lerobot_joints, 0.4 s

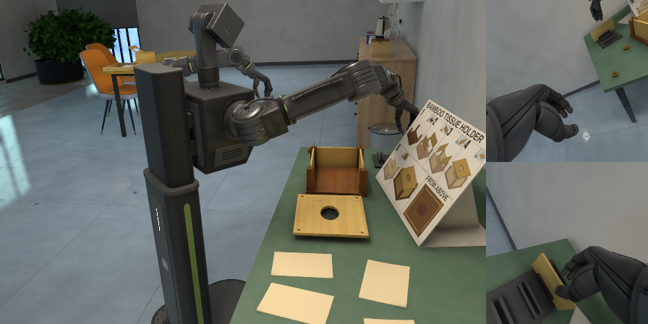R joints 112 26 -125 67 84 -58 69, 696 -214 133, 0 1 -100, 92 -38 -1, 20, tips 13 23 105, 18 55 106, 3 56 105, -11 56 102, -23 58 92. L joints -25 99 42 121 96 -64 16, 448 309 205, 0 -1 -100, -92 39 0, 20, tips 12 -23 104, 18 -55 106, 3 -56 106, -11 -56 102, -23 -58 92. Torso joints 595. Base. Camera -497 -1117 592, 47 80 -37, 85 -52 -6
{"right_j1.pos": 111.8, "right_j2.pos": 25.6, "right_j3.pos": -124.7, "right_j4.pos": 66.9, "right_j5.pos": 83.9, "right_j6.pos": -57.9, "right_j7.pos": 68.6, "right_grip.pos": 24, "right_thumb_x.pos": 13.0, "right_thumb_y.pos": 23.3, "right_thumb_z.pos": 104.9, "right_index_x.pos": 17.5, "right_index_y.pos": 55.4, "right_index_z.pos": 105.7, "right_middle_x.pos": 3.0, "right_middle_y.pos": 55.5, "right_middle_z.pos": 105.4, "right_ring_x.pos": -10.7, "right_ring_y.pos": 56.0, "right_ring_z.pos": 102.2, "right_little_x.pos": -23.3, "right_little_y.pos": 57.8, "right_little_z.pos": 92.0, "left_j1.pos": -25.3, "left_j2.pos": 98.6, "left_j3.pos": 42.2, "left_j4.pos": 121.4, "left_j5.pos": 95.9, "left_j6.pos": -63.8, "left_j7.pos": 16.3, "left_grip.pos": 25, "left_thumb_x.pos": 12.2, "left_thumb_y.pos": -22.8, "left_thumb_z.pos": 104.3, "left_index_x.pos": 17.8, "left_index_y.pos": -55.4, "left_index_z.pos": 105.6, "left_middle_x.pos": 3.1, "left_middle_y.pos": -55.6, "left_middle_z.pos": 105.6, "left_ring_x.pos": -10.7, "left_ring_y.pos": -55.9, "left_ring_z.pos": 101.9, "left_little_x.pos": -23.3, "left_little_y.pos": -57.8, "left_little_z.pos": 92.1, "t1.pos": 595.1, "forward.pos": 0.0, "left.pos": 0.0, "turn_left.pos": 0.0}

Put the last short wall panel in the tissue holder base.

{"right_j1.pos": 105.9, "right_j2.pos": 21.4, "right_j3.pos": -123.3, "right_j4.pos": 56.3, "right_j5.pos": 81.9, "right_j6.pos": -60.8, "right_j7.pos": 72.5, "right_grip.pos": 24, "right_thumb_x.pos": 13.0, "right_thumb_y.pos": 23.1, "right_thumb_z.pos": 105.0, "right_index_x.pos": 17.5, "right_index_y.pos": 55.5, "right_index_z.pos": 105.7, "right_middle_x.pos": 3.0, "right_middle_y.pos": 55.6, "right_middle_z.pos": 105.4, "right_ring_x.pos": -10.7, "right_ring_y.pos": 56.1, "right_ring_z.pos": 102.2, "right_little_x.pos": -23.2, "right_little_y.pos": 57.9, "right_little_z.pos": 92.0, "left_j1.pos": -25.2, "left_j2.pos": 98.6, "left_j3.pos": 42.2, "left_j4.pos": 121.4, "left_j5.pos": 95.9, "left_j6.pos": -63.9, "left_j7.pos": 16.3, "left_grip.pos": 25, "left_thumb_x.pos": 12.4, "left_thumb_y.pos": -23.2, "left_thumb_z.pos": 105.1, "left_index_x.pos": 17.8, "left_index_y.pos": -55.2, "left_index_z.pos": 105.5, "left_middle_x.pos": 3.1, "left_middle_y.pos": -55.6, "left_middle_z.pos": 105.9, "left_ring_x.pos": -10.7, "left_ring_y.pos": -55.9, "left_ring_z.pos": 101.9, "left_little_x.pos": -23.2, "left_little_y.pos": -58.0, "left_little_z.pos": 92.1, "t1.pos": 595.1, "forward.pos": 0.1, "left.pos": -0.2, "turn_left.pos": 0.0}
